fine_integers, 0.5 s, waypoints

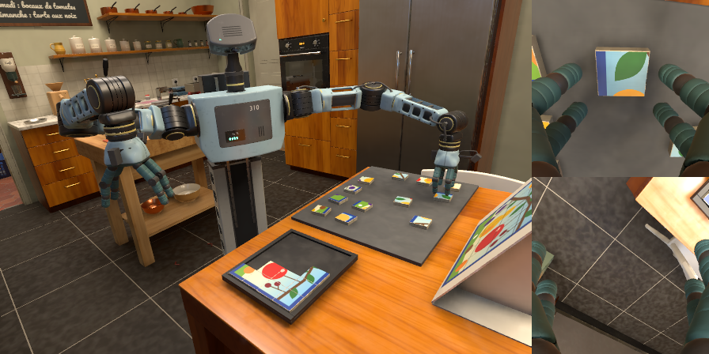R 451 -361 261, 0 0 -100, 43 91 0, 112, tips 19 -66 131, 19 66 131, -19 66 131, -19 -66 131. L 439 581 59, 0 -1 -100, 51 -86 0, 58, tips 19 37 131, 19 -37 131, -19 -37 131, -19 37 131. Base. Camera 1146 -302 526, -88 31 -36, 36 93 -9
45128,-36080,26106,-6834,-30613,-2,11170,1858,-6587,13115,1857,6573,13120,-1857,6574,13120,-1857,-6573,13120,43923,58065,5859,30258,8265,-33,5844,1857,3716,13071,1857,-3748,13086,-1857,-3718,13085,-1857,3748,13091,0,0,0

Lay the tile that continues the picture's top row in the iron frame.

45132,-36136,26082,-6833,-30610,-15,11170,1858,-6583,13117,1857,6567,13123,-1857,6567,13123,-1857,-6567,13123,43963,57907,2903,30260,8263,-38,4368,1857,2913,13074,1857,-2902,13091,-1857,-2973,13091,-1857,2902,13097,5,-1,-2
